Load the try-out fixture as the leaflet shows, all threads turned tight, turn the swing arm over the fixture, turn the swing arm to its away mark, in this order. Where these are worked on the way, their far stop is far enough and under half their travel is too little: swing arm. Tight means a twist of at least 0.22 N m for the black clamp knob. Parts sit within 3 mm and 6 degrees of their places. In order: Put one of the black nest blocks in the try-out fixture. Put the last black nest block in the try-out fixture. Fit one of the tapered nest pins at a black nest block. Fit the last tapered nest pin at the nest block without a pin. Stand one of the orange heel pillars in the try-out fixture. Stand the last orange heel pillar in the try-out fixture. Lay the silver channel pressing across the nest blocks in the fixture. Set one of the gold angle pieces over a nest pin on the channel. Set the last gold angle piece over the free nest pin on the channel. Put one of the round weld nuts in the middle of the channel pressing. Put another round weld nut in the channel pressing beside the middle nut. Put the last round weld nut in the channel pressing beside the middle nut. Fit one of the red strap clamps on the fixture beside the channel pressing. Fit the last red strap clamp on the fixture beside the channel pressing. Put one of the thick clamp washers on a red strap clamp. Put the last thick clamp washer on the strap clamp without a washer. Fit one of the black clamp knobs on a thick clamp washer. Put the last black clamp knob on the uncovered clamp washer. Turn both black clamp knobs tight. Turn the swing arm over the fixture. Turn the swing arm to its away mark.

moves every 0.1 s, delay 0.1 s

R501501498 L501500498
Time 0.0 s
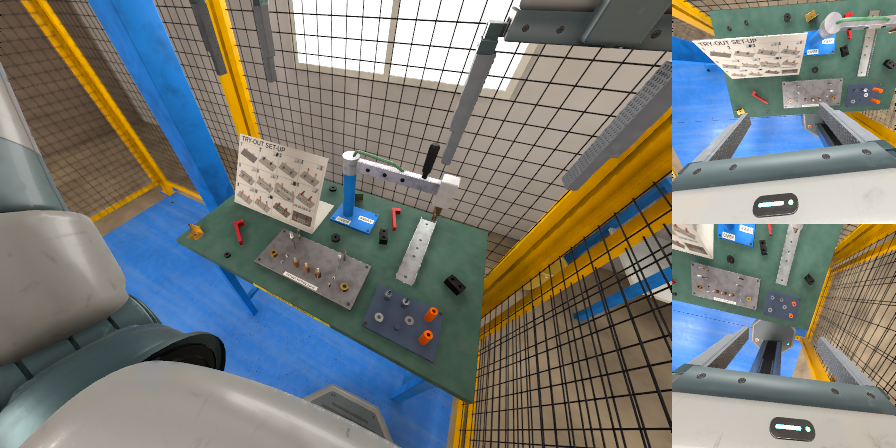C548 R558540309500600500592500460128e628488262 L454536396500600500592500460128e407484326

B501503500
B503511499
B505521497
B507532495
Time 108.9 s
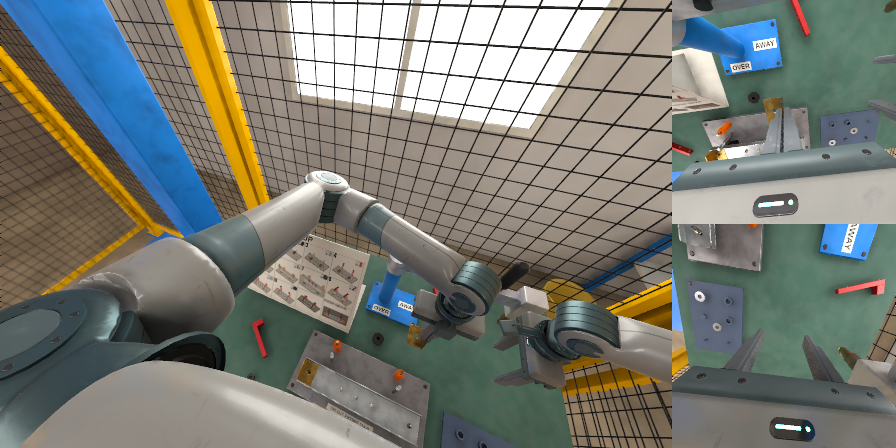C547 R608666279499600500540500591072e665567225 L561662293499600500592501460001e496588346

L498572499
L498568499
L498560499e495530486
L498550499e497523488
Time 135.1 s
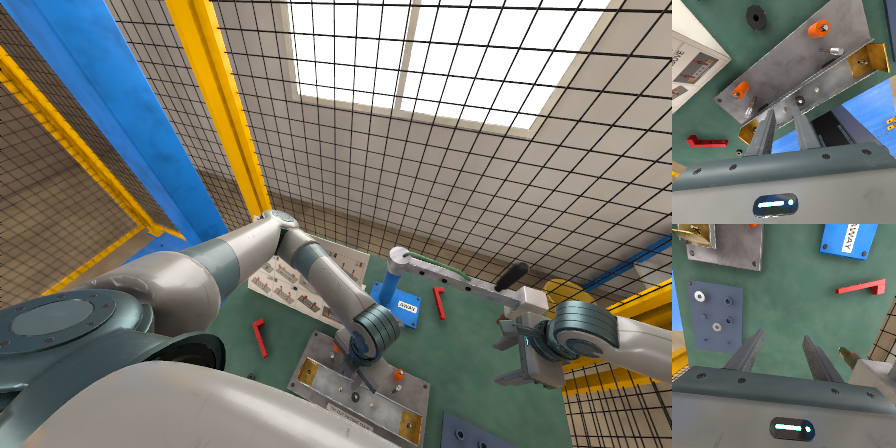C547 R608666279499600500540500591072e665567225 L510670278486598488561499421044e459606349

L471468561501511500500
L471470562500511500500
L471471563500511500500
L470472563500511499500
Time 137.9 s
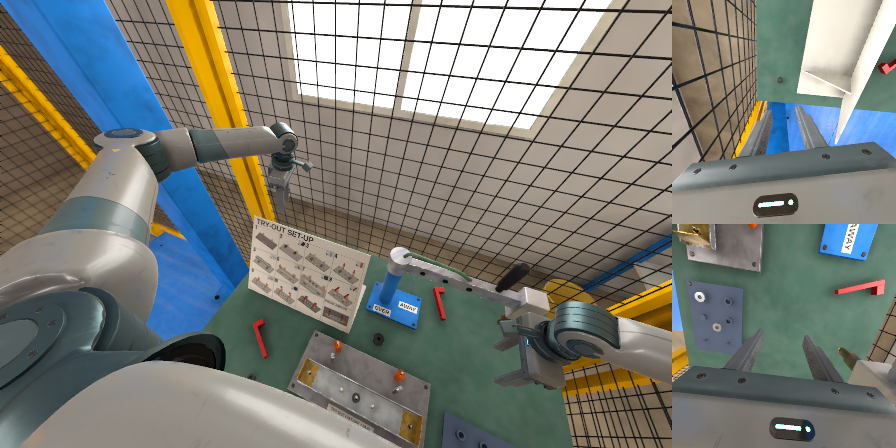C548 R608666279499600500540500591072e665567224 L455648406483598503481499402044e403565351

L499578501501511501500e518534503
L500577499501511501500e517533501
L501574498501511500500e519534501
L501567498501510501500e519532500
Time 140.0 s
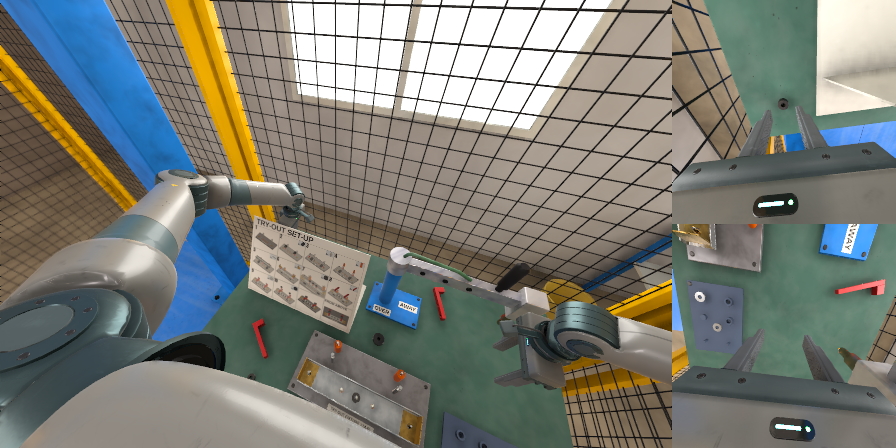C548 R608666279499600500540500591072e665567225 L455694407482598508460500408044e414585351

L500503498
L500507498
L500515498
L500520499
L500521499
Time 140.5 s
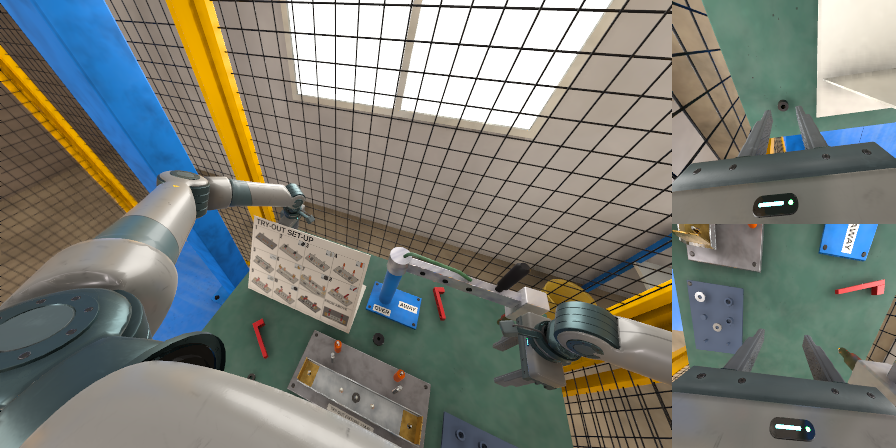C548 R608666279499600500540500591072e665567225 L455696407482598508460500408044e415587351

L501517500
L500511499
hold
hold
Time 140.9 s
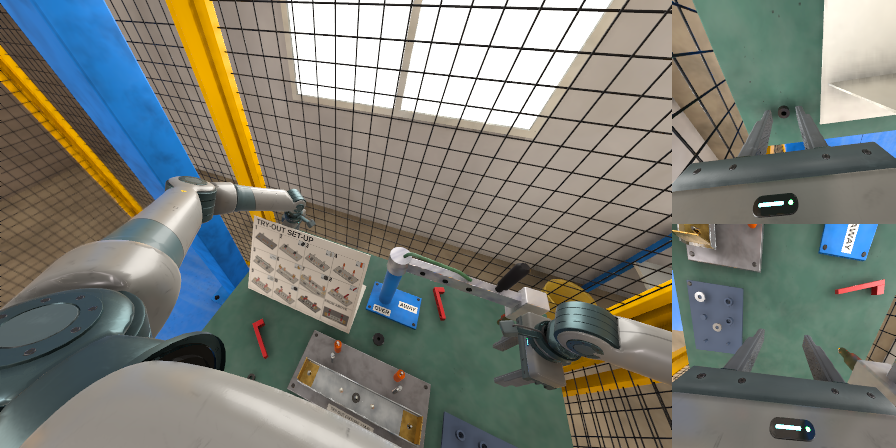C548 R608666279499600500540500591072e665567224 L455701407482598508460500408044e417590350

hold
L500500499500500500460
L500501499500500500460
L500501499500500500464
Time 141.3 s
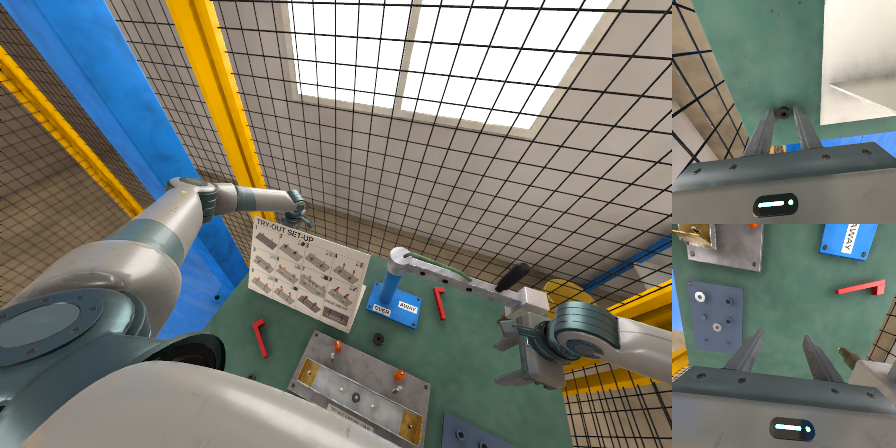C548 R608666279499600500540500591072e665567225 L455701407482598508460500408021e417590350

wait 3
L500492499
L500482499500499500500
L500464500500496500500
L499449499500494499500e484471504
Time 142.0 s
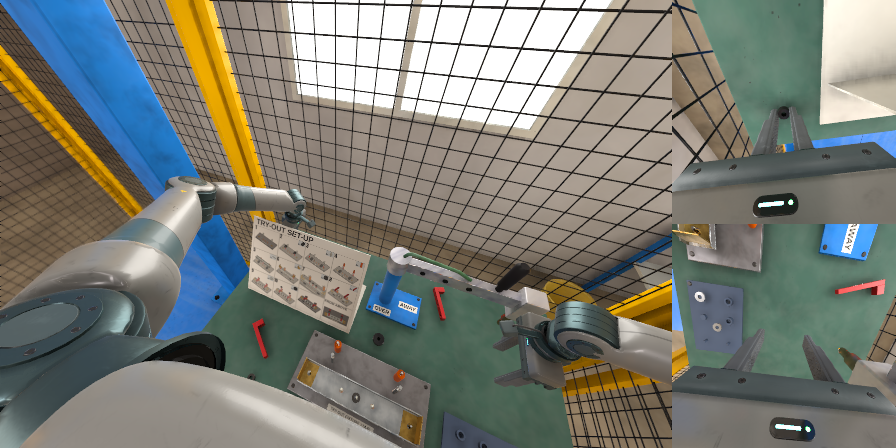C548 R608666279499600500540500591072e665567224 L455698407482598508460500408021e415587351

L499437498500491499500e481464504
L499430498500490499500
L500427498499490499500
L500425498499490499500
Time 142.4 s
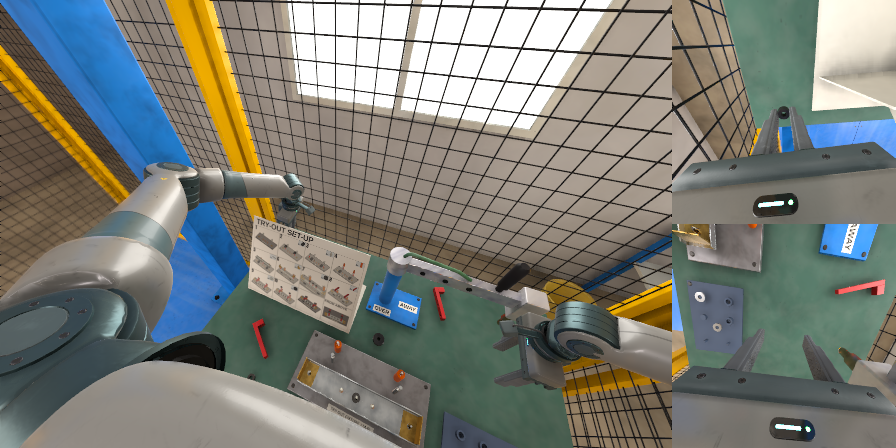C548 R608666279499600500540500591072e666567224 L455679407482598507469501405021e408576351

L500425498499490499500
L500425496499489500500e490465501
L501426494499489500500e492464501
L503426490499489500500
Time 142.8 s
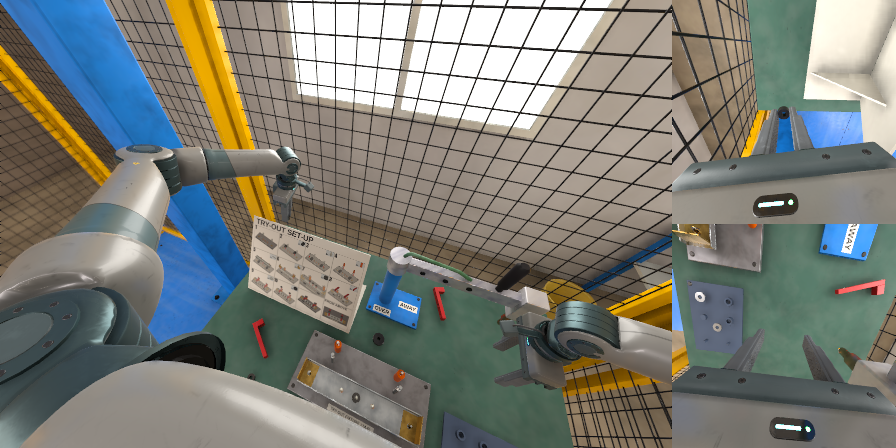C548 R608666279499600500540500591072e666567224 L455655407483598504479501402021e403565351

L507428484500490500500
L511431477500490500500
L516439465499490500500
L521449455499489500500
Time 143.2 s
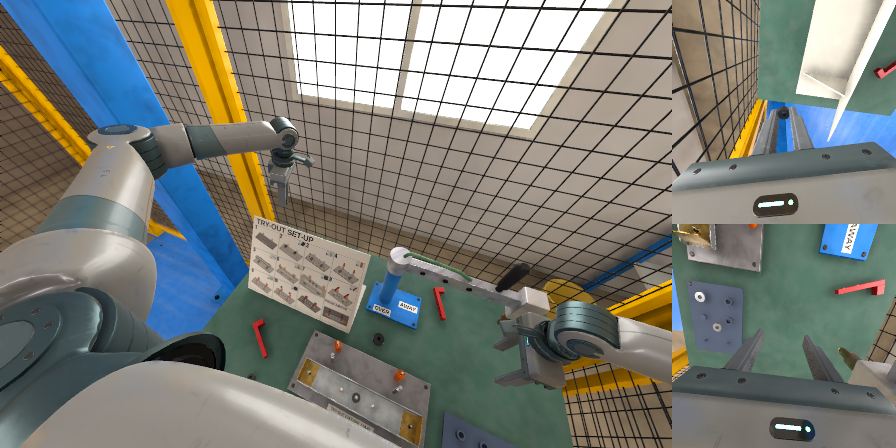C548 R608666279499600500540500591072e666567224 L458633402483598503490501400021e400556350

L526467445499489499500
L530484438499489499500e503492502
L531501434499490500500
L532513433499490500500
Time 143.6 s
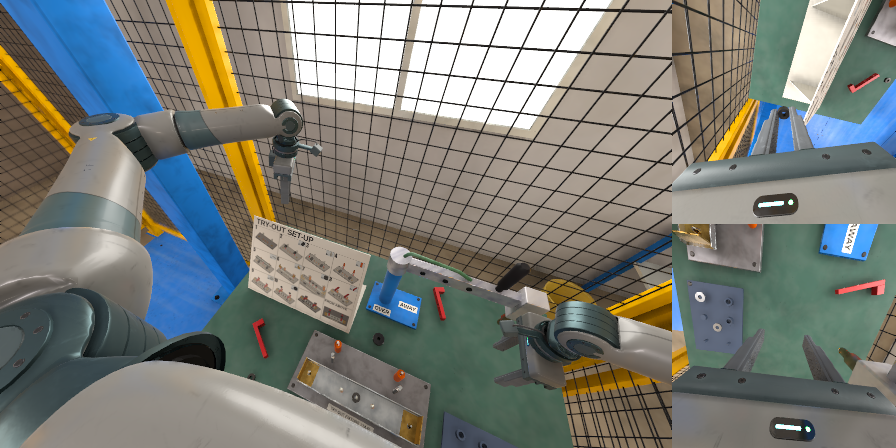C548 R608666279499600500540500591072e666567225 L465622386483599501502501400021e399553350

L532521434498490500500
L532526434498489499500
L532528434498489499500
L532528434499489499500
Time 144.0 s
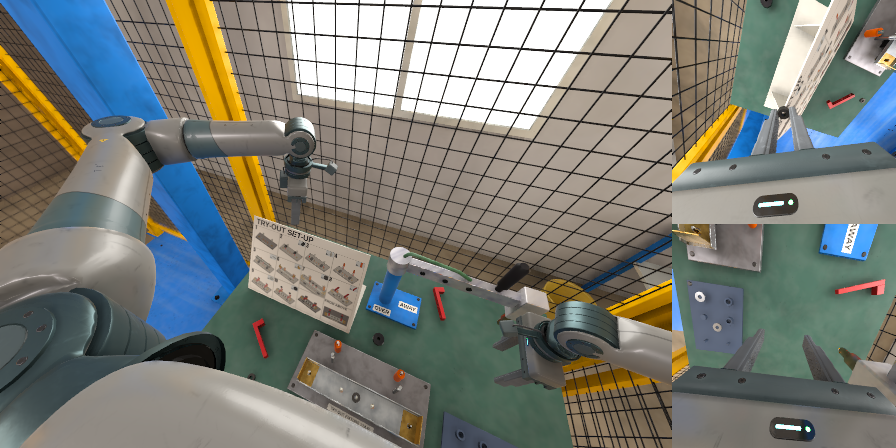C548 R608666279499600500540500591072e665567225 L475628366483599499513501401021e404557352

L532528434499490500500e531516513
L532528434499490500500
L531528434499490500500
L531527434499489500500
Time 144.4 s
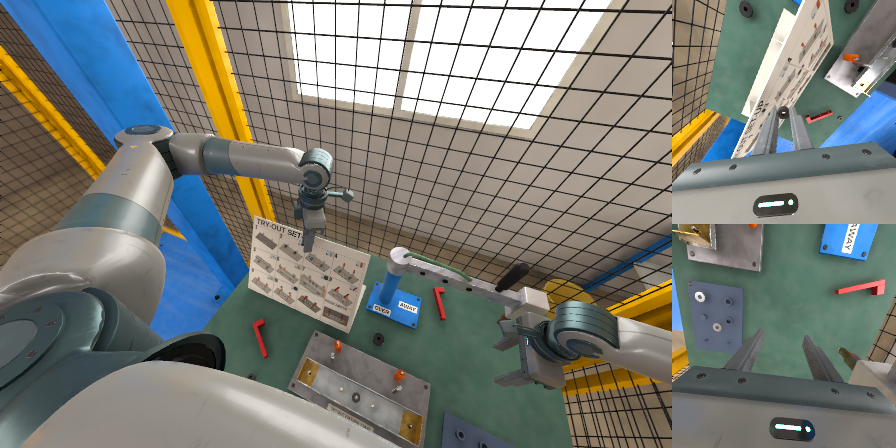C547 R608666279499600500540500591072e665567225 L485636345483599497524501403021e414563356

L531527435499489499500
L531527435499489499500
L530527435499490499500
L530527435499490500500
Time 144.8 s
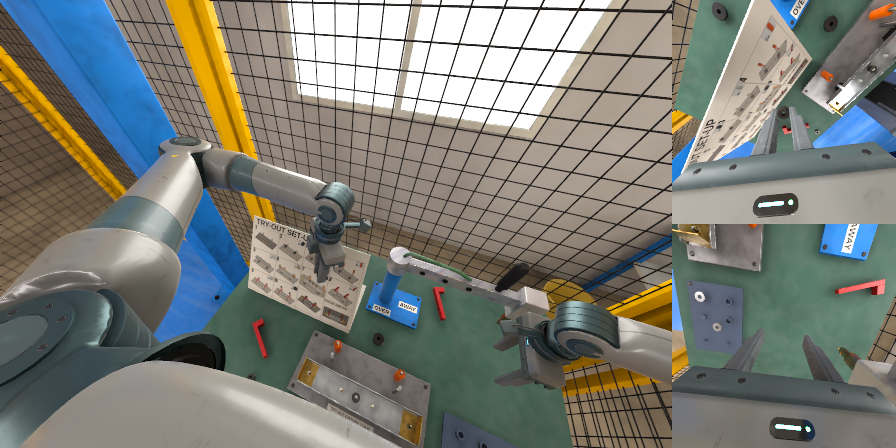C547 R608666279499600500540500591072e665567225 L495645325484599494536500407021e429573359

L530527435499490500500
L531527435499490500500
L531527436499490500500
L531527436499489500500
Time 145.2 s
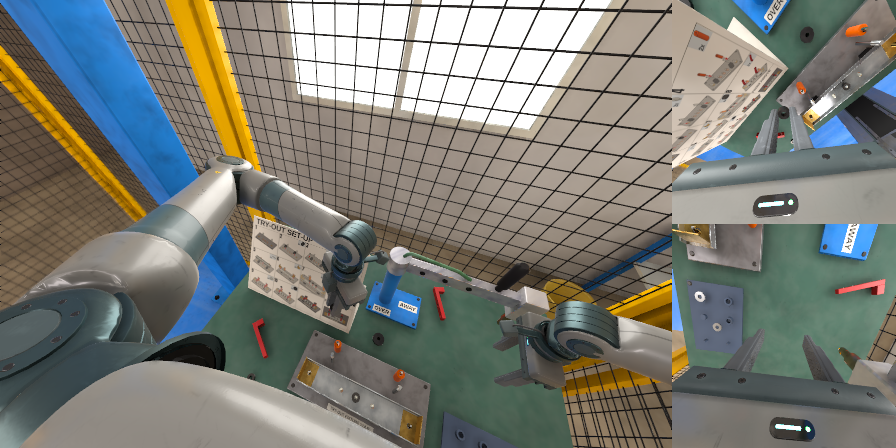C547 R608666279499600500540500591072e665567225 L505653305484598492546500411021e448586358

L530527436499489500500e561540481
L530528436500489500500
L529530436500490500500
L529532437499490500500
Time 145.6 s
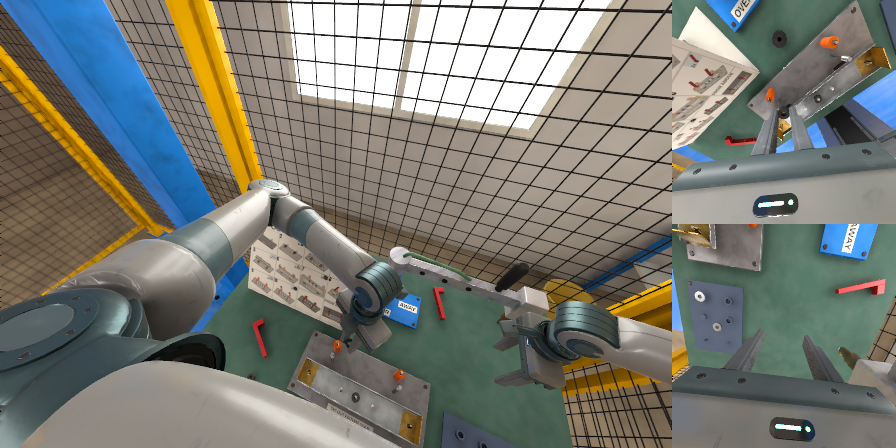C547 R608666279499600500540500591072e665567225 L514662285484598490556500417021e468600351

L527534441499490500500
L525536446499490500500
L520536456500491500500
L515534466500493499500
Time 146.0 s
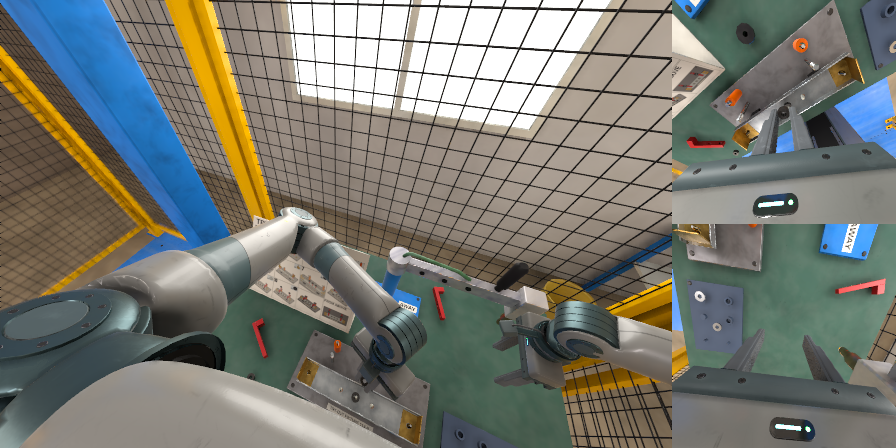C547 R608666279499600500540500591072e665567225 L523672267484598487564501424021e480613339

L509527479500495499500
L504520488
L501513495
L500507498500499500500
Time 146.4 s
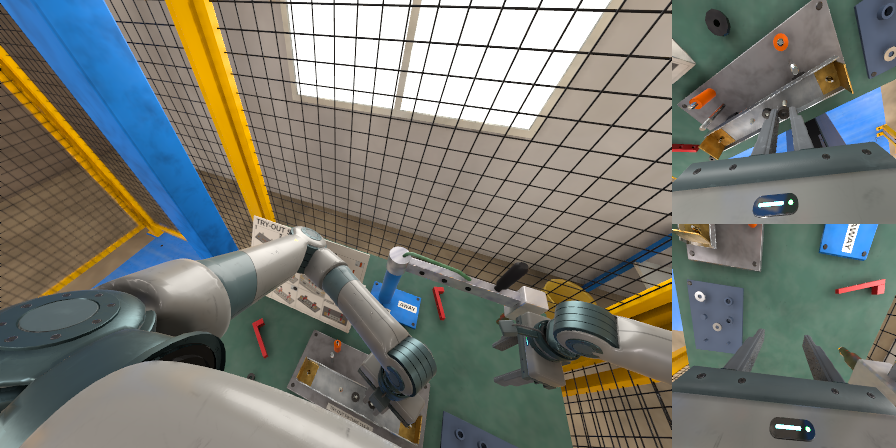C547 R608666279499600500540500591072e665567225 L526681260485598487569500427021e482619334

L499504499
hold
hold
hold
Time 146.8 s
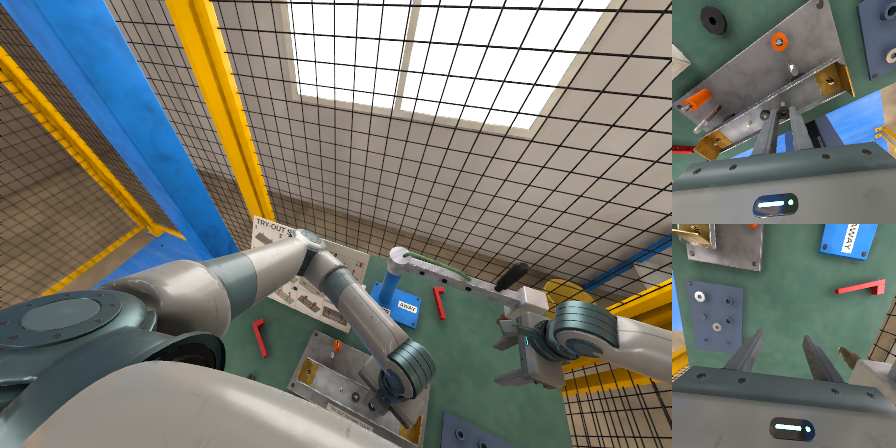C547 R608666279499600500540500591072e665567225 L526682260485598486569500428021e482619334

hold
hold
L498501500
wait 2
L498504500
L499508500
L499511500
L499513500
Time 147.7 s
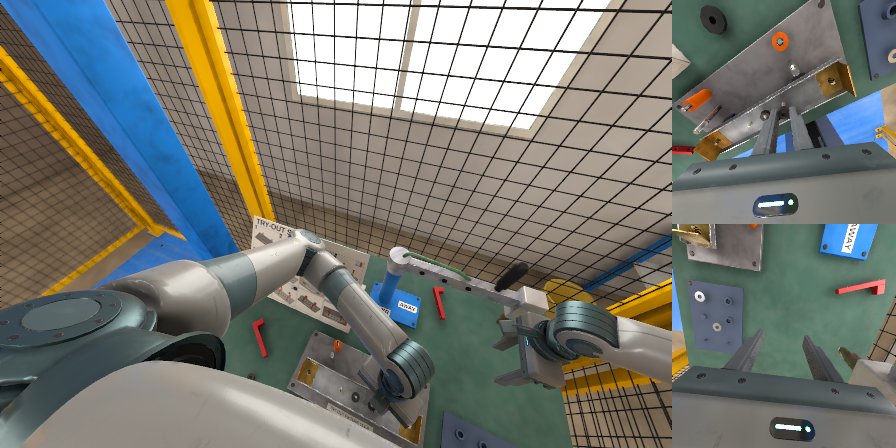C547 R608666279499600500540500591072e665567225 L526683260485598486569500428021e481620334

L499514500500500499500
L499514500
L499512500
hold
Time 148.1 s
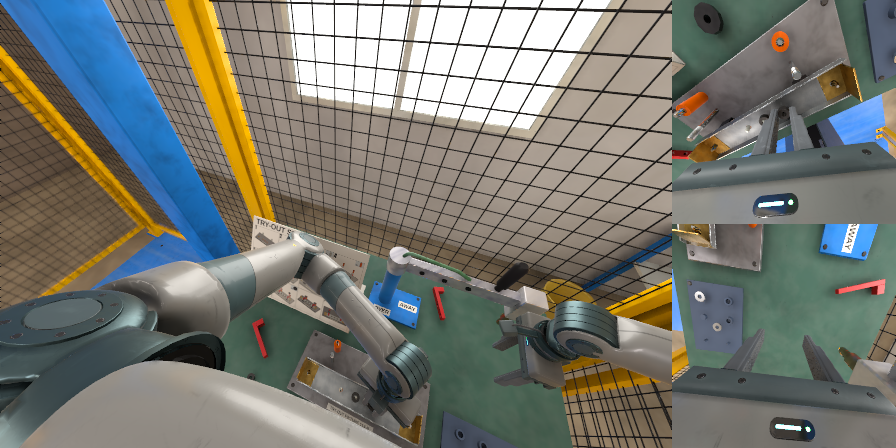C547 R608666279499600500540500591072e665567225 L526687260486598486569500428021e480621333

L498505500
hold
hold
L498503500500500500511
hold
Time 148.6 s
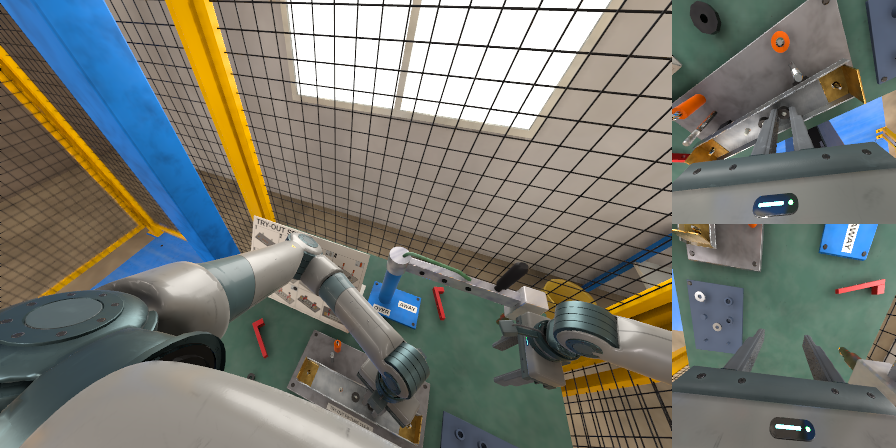C547 R608666280499600500540500591072e665567225 L526688260486598486569500428021e479622333

hold
L499501499
L499499499
L499492499e505493504
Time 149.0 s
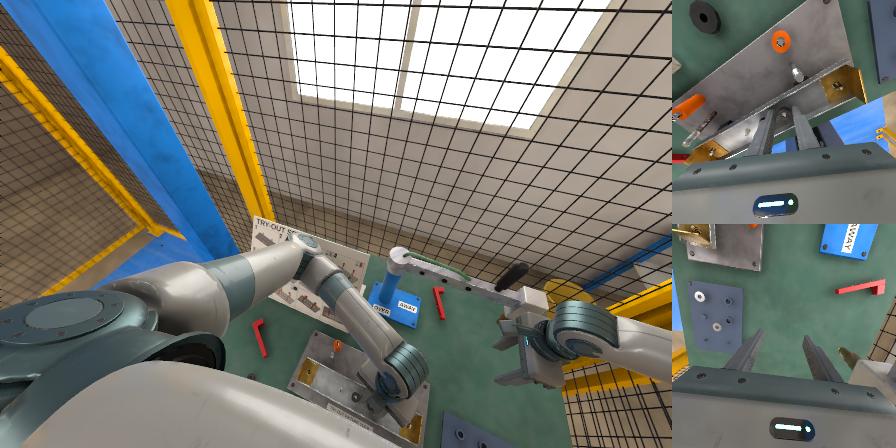C547 R608666279499600500540500591072e665567225 L526689260486598486569500428032e479622333

L498483501e506489508
L492472509501500499500e499482516
L483465520
L472465535502500498500
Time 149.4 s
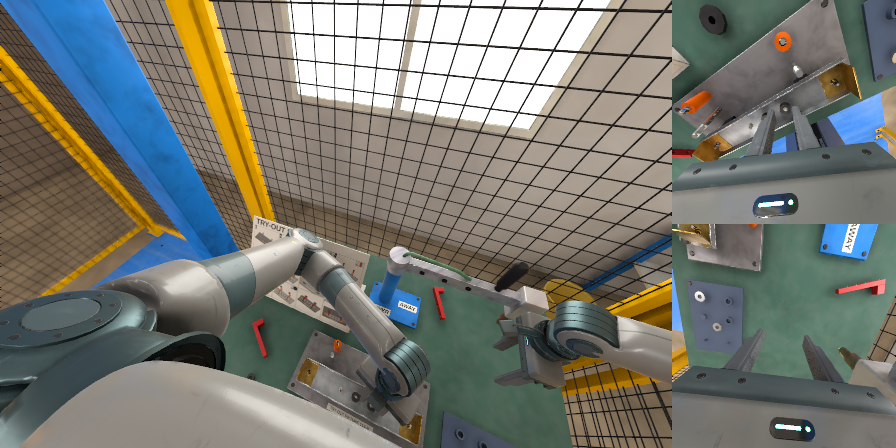C547 R608666279499600500540500591072e665567225 L524681263487598487569500428032e479618336

L463470547503500498500
L457477555503500497500
L454483558503500497500
L453487560503500497500
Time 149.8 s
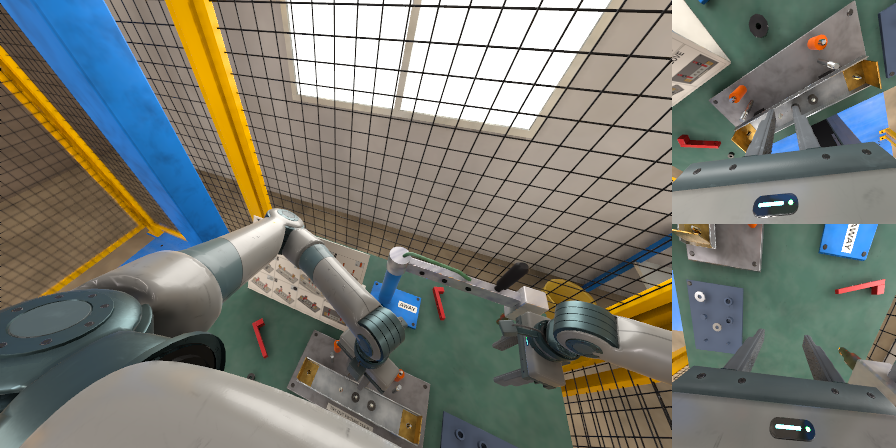C547 R608666279499600500540500591072e665567225 L513673278490599489569499428032e462608347

L452490560503500497500e420458523
L452491560503500497500
L452492560504500497500
L452492560
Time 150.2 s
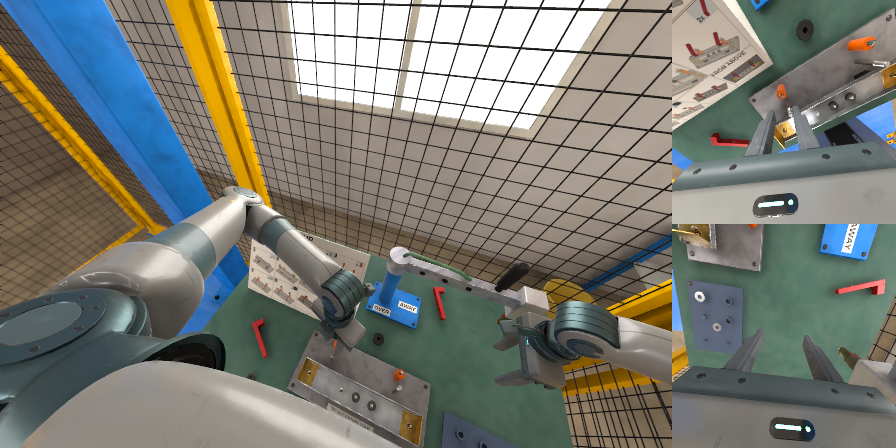C547 R608666279499600500540500591072e665567225 L499669298493599492569499428032e436595353

L452493560503500498500
L452493561503500497500
L452493561504500497500e423457483
L453494560504500497500
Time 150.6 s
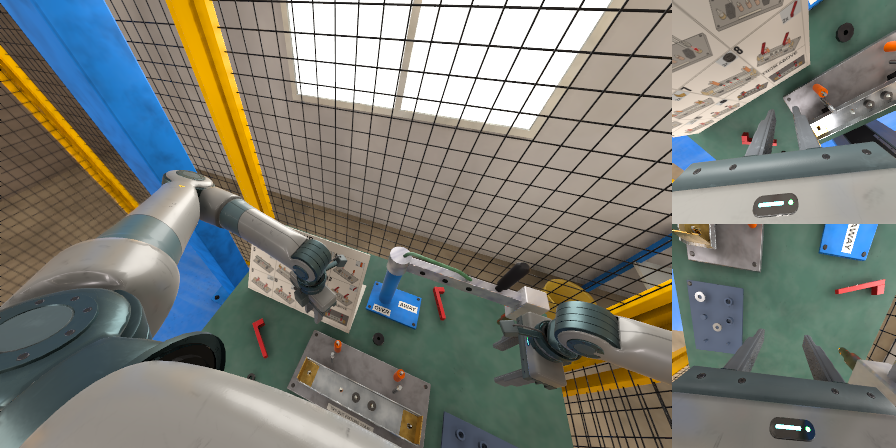C547 R608666279499600500540500591072e665567225 L484667317496600495569499427032e409583350

L455494557504500497500
L460496550
L467498542503500498500
L476500531
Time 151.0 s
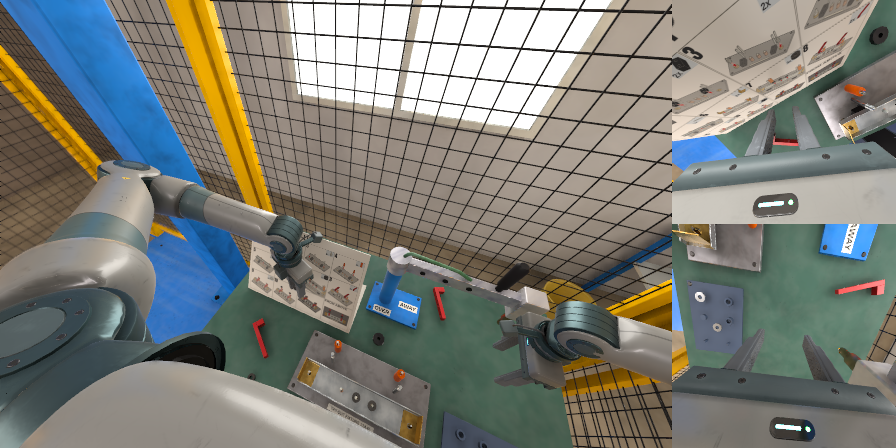C547 R608666279499600500540500591072e666567225 L472665334499600498569499427032e392573343

L484502520
L491502511
hold
hold
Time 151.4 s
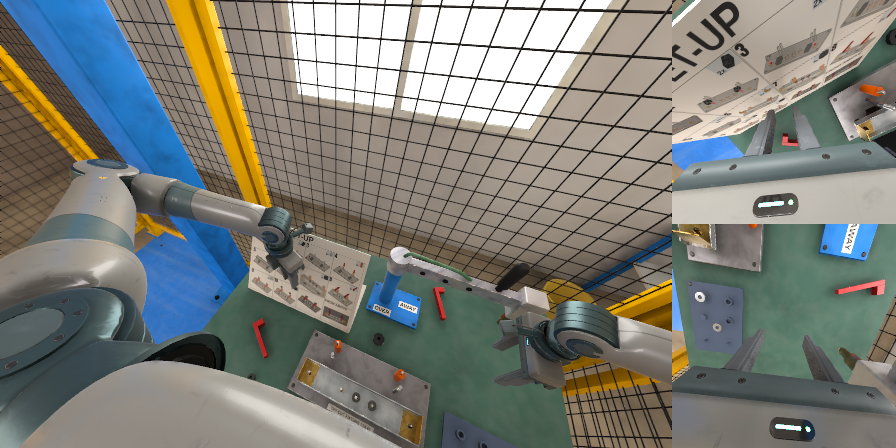C547 R608666279499600500540500591072e666567225 L468666339500600500569500427032e387572340

L499501500
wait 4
L501501498
hold
hold
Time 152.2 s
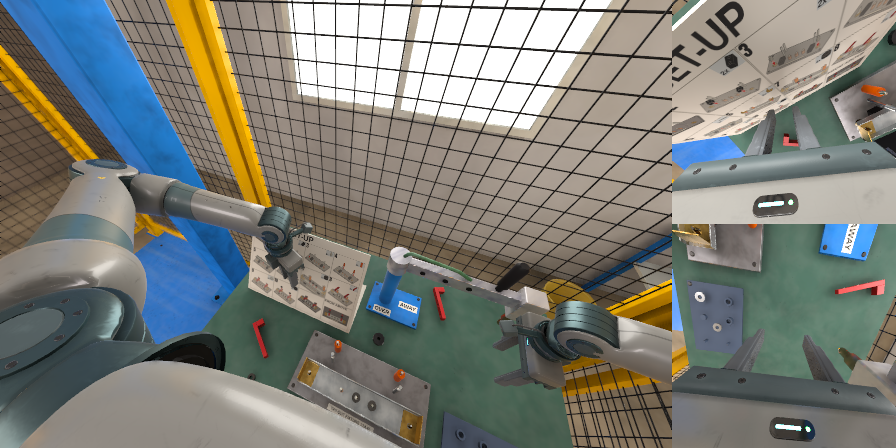C547 R608666279499600500540500591072e666567225 L468666340500600500569500427032e387572341

hold
hold
B496500500
B484500500
B468501500
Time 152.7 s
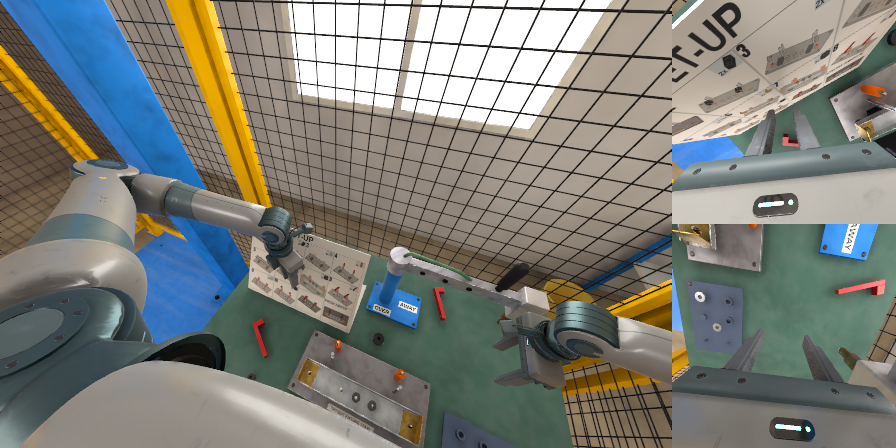C548 R608666279499600500540501591072e665567223 L468666339500600500569500427032e387572338

B455501500
B448501500
B449500500
B458501500
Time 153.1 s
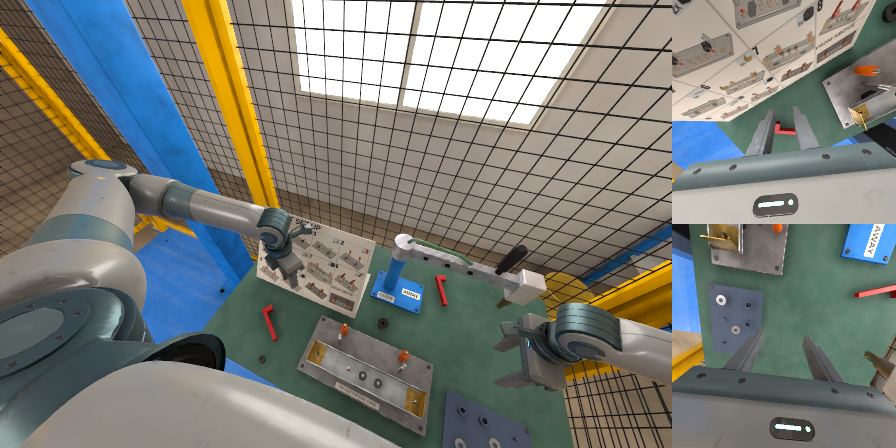C547 R608665279500600500540500591072e665567222 L467666339500600500569500427032e386572338

B474500500
hold
hold
hold
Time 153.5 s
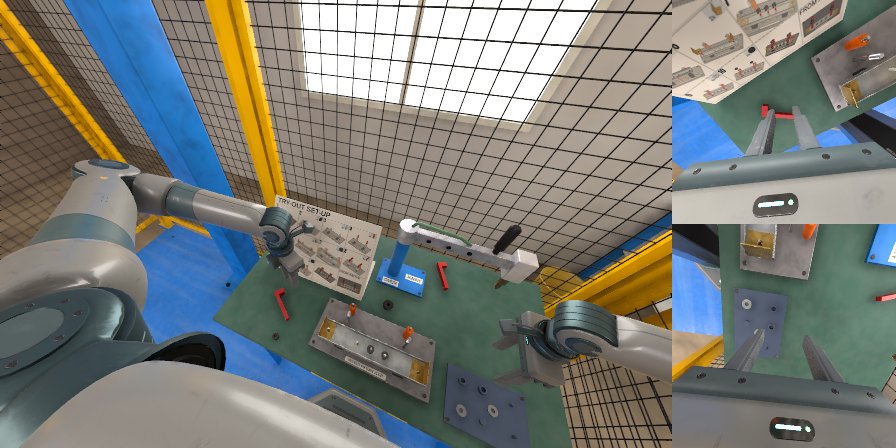C547 R609666281500600500540500591072e667567228 L469666341500600500569500427032e389572343

hold
hold
hold
hold
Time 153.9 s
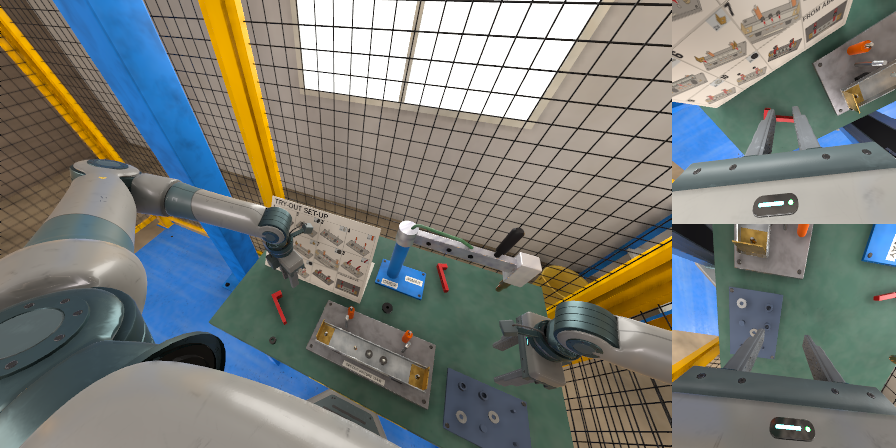C548 R608666279499600500540500591072e665567224 L468666339500600500569500427032e387572340

hold
hold
hold
hold
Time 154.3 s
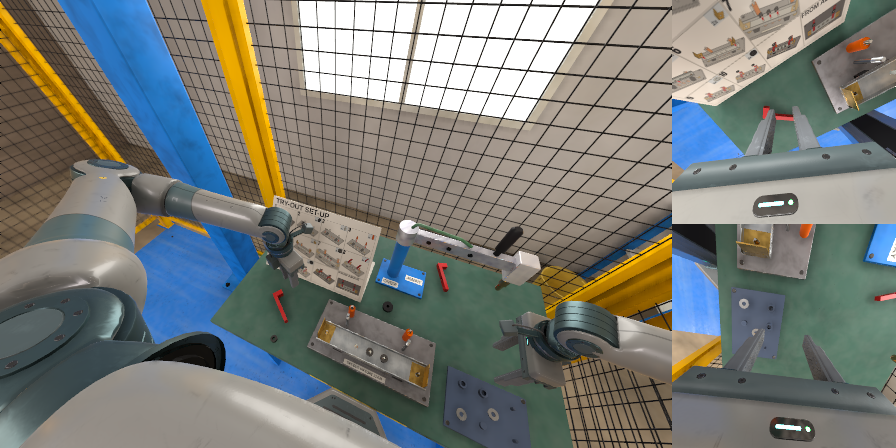C548 R608666279499600500540500591072e665567225 L468666340500600500569500427032e388572341

hold
hold
L497503492500500500512
L493507485
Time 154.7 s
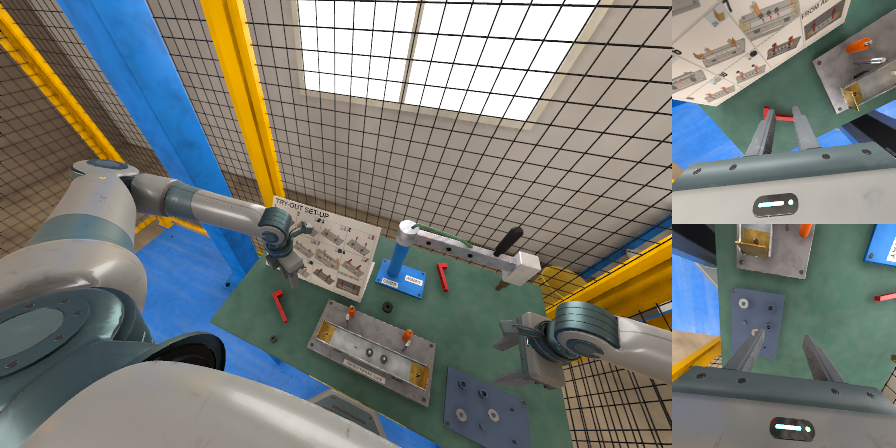C547 R608666279499600500540500591072e666567225 L468666339500600500569500427034e388572341

L487517471
L481527459
L477537449
L475542445
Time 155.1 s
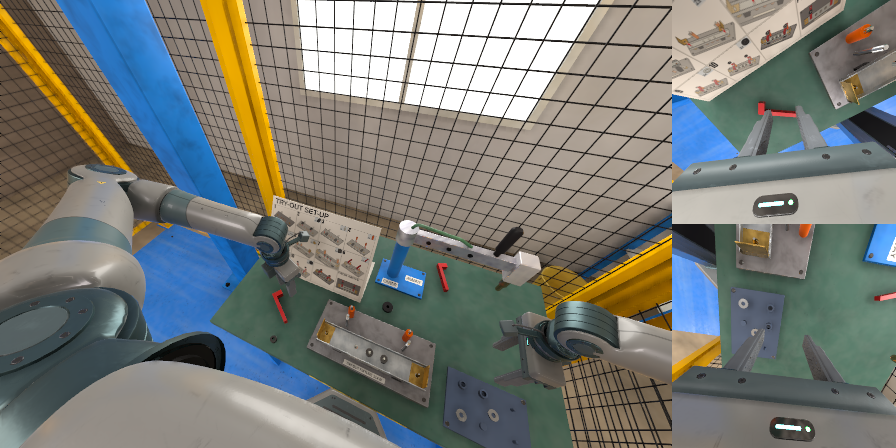C548 R608666279499600500540500591072e665567225 L464671330500600500569500427044e384576337

L476544445e489524483
L477544447e493524484
L480540454
L484534461
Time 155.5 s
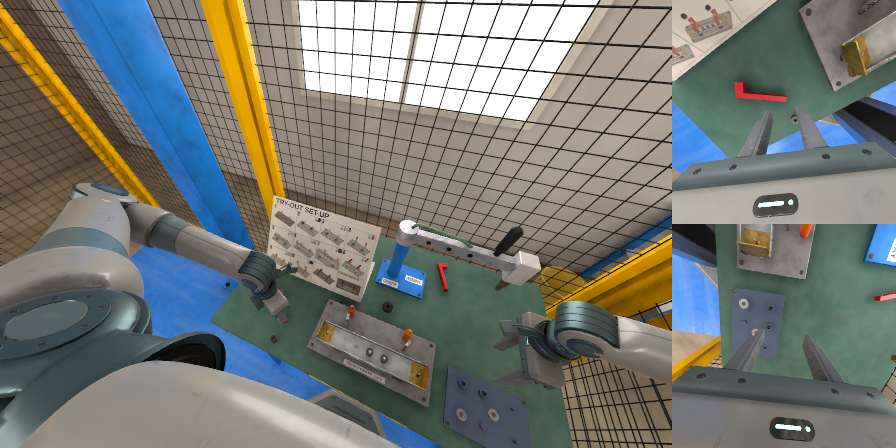C547 R608666279499600500540500591072e666567225 L456685314500600500569500427044e381584332

L488526472
L492519482
L496512490
hold
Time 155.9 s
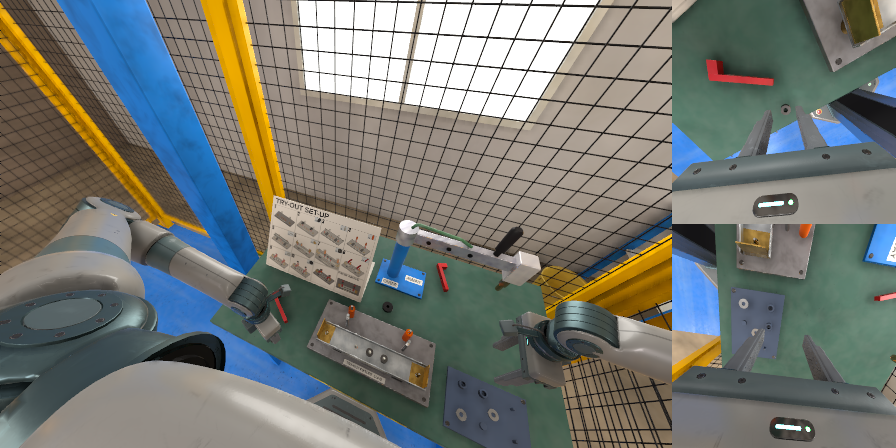C547 R608666279499600500540500591072e666567225 L453693306500600500569500427044e381589329

hold
hold
hold
L499504499501500500500
L499508499
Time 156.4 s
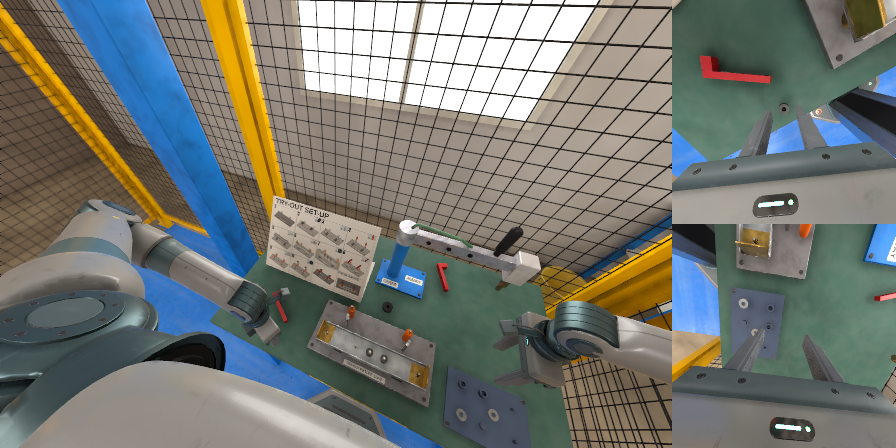C547 R608666279499600500540500591072e666567225 L452694305500600500569500427044e381589329

L500516498
L500521498
L500521499
L500518499
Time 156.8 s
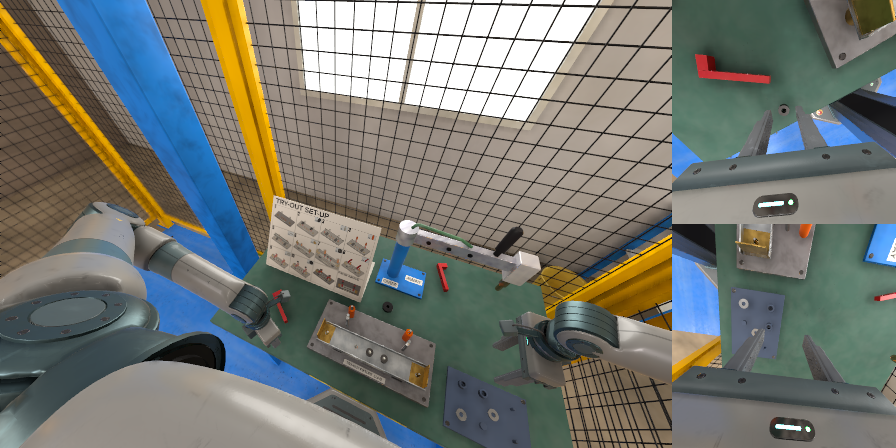C547 R608666279499600500540500591072e666567225 L452699305500600500569501427044e382592328

L500511499
hold
hold
hold
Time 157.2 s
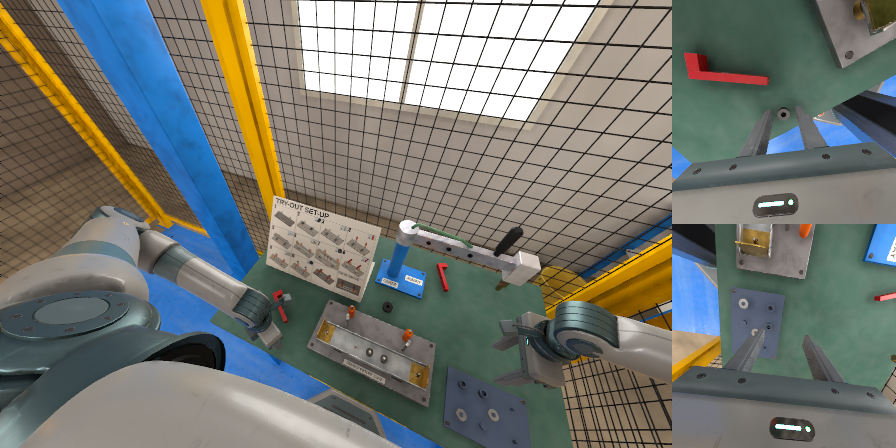C547 R608666279499600500540500591072e666567225 L452702305500600500569500427044e383594328

L500501499500500500460
L500501499500500500460
L500501500500500500474
hold
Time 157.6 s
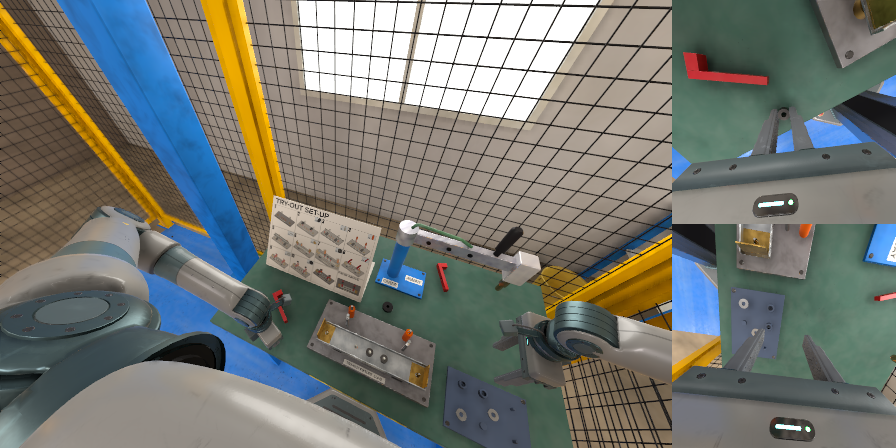C547 R608666279499600500540500591072e666567225 L452702305500600500569500427021e383594328

hold
L499501499
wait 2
L500494499
L501485500
L510471505e499486508
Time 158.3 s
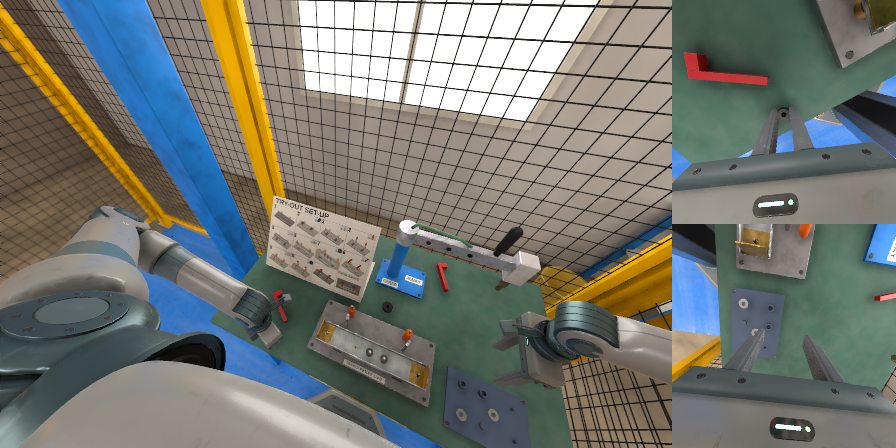C547 R608666279499600500540500591072e666567225 L452701305500600500569500427021e382593328

L520461511e507484515
L534459520e519486525
L544462526500500500500e531490531
L551468530
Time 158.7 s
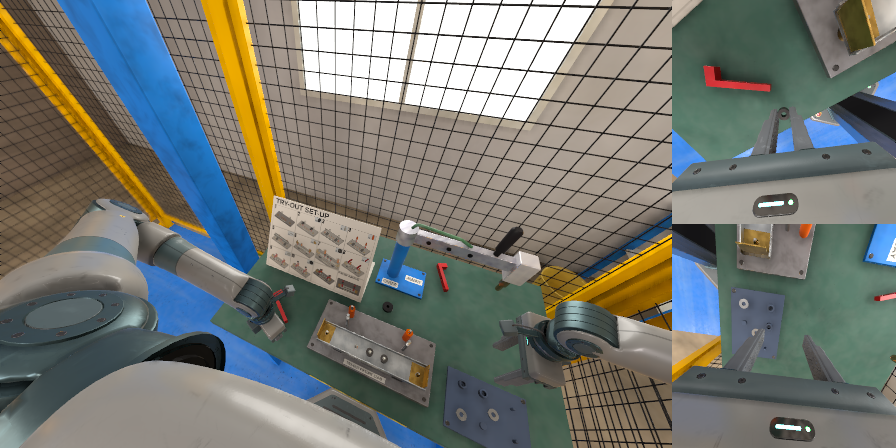C547 R609666280500600500540500591072e666567225 L459690309500600501569500427021e387589334

L556472530
L559473525
L561473519
L562470507e562499532
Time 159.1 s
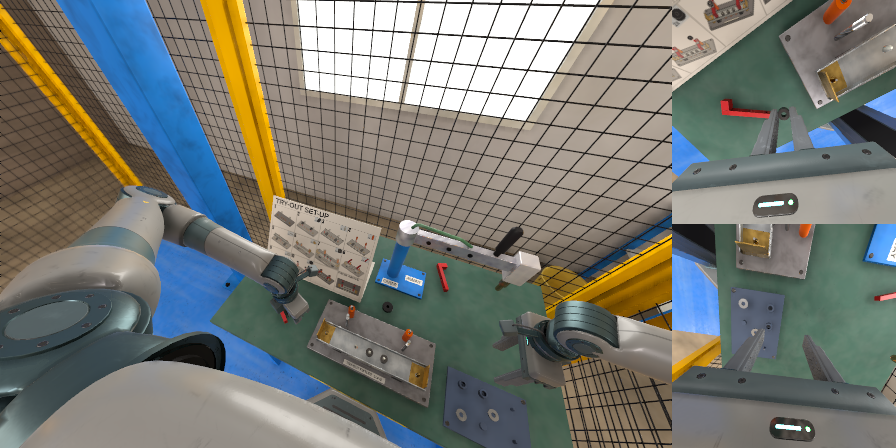C547 R608666279499600500540500591072e665567225 L476680318500600500569500428021e402589344

L561468495e566499530
L559467482e569502526
L555468472e572503522
L552470463
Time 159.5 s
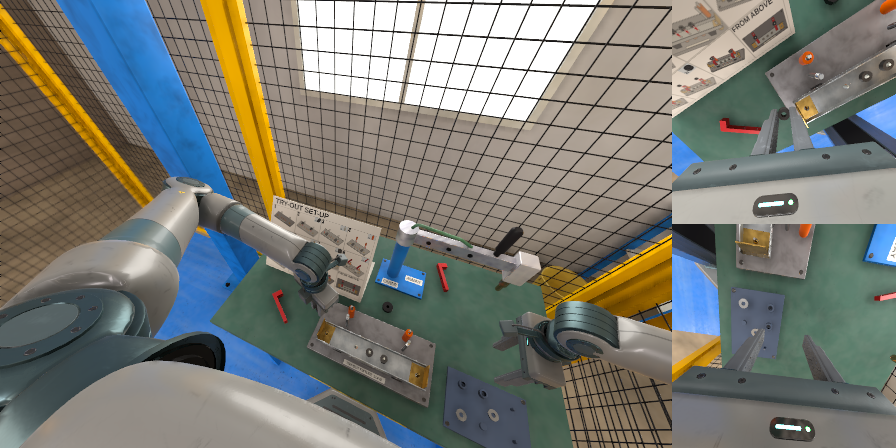C547 R608666279499600500540500591072e665567225 L496670317500600501569500428021e423590352

L548475458
L545489457
L540506459
L532526466
